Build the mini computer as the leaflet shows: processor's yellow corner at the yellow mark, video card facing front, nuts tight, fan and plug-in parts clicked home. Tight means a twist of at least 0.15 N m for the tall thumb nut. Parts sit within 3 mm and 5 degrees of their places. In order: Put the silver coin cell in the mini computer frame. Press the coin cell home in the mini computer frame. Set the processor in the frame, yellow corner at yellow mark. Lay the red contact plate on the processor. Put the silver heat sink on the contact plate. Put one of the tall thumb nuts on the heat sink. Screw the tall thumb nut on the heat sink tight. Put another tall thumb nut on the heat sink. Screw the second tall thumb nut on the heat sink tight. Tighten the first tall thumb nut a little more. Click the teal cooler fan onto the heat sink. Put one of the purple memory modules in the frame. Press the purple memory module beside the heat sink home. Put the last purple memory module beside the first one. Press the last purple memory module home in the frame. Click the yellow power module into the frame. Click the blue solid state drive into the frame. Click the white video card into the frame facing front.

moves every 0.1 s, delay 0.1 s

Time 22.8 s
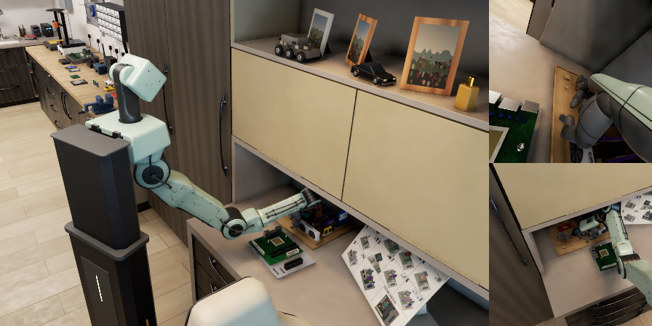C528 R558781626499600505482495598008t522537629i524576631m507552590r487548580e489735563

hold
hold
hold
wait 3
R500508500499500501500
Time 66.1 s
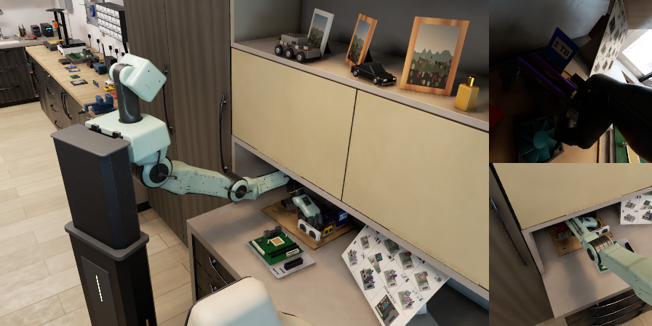C528 R577788626501600495563496423016t523532629i523580631m508553589r487548580e490714595

hold
hold
R500502500501500501500
R500502499502500502500
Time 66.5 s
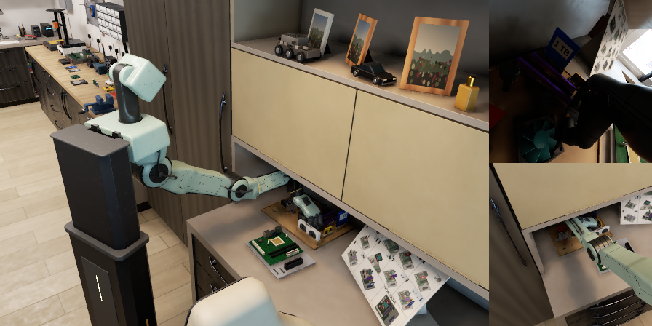C528 R577788626501600496563496423016t522532629i523581631m508553589r487548580e490714595

hold
hold
hold
R500502500501500501500t499500500
R500502500502500502500
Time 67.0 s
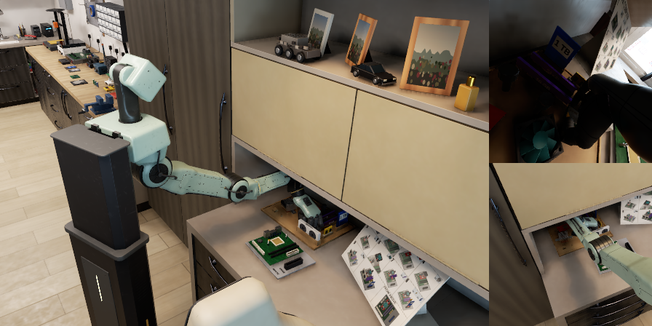C528 R577789626499600497563498423016t522532629i523581631m508553589r487548580e491714594

R500502499502500502500
hold
Rt501500500
hold
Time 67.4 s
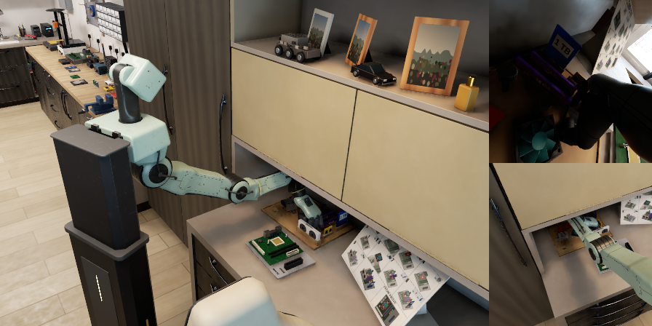C528 R577789626497600499563501423015t522532629i523580630m508553589r487548580e491715593

Ri499501501
R499502501499500500500
R499502501498500499500
hold
hold
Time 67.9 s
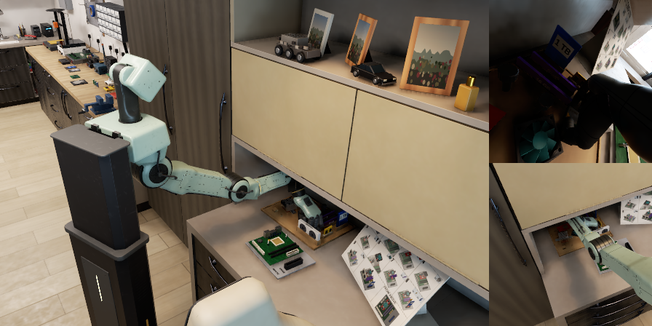C528 R577789626498600498563500423015t522532628i523581630m508553589r487548580e491714594

hold
Rt500504500
hold
Rt500504500
R500502499t500500499i500498499
Rt500502499i501495499m500500497r500500497
